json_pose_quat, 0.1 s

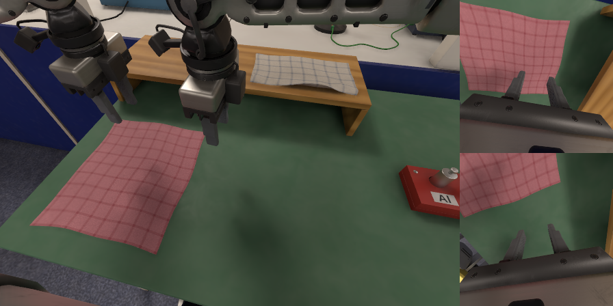R 383 86 127, 9 -1 -100, 99 -12 9, 44. L 405 284 125, 8 -2 -100, 99 -12 9, 44. Base. Head 11 51. Camera 115 14 391, 62 12 -77, 18 -98 0
{"right": {"position": [0.383, 0.086, 0.127], "rotation": [0.032, 0.747, 0.664, 0.029], "gripper": 0.044}, "left": {"position": [0.405, 0.284, 0.125], "rotation": [0.034, 0.748, 0.662, 0.026], "gripper": 0.044}, "base": [0.000, 0.000, 0.000], "head": [0.184, 0.883]}

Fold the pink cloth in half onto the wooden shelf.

{"right": {"position": [0.362, 0.120, 0.105], "rotation": [0.008, 0.750, 0.661, 0.007]}, "left": {"position": [0.387, 0.318, 0.102], "rotation": [0.007, 0.752, 0.660, 0.007]}}
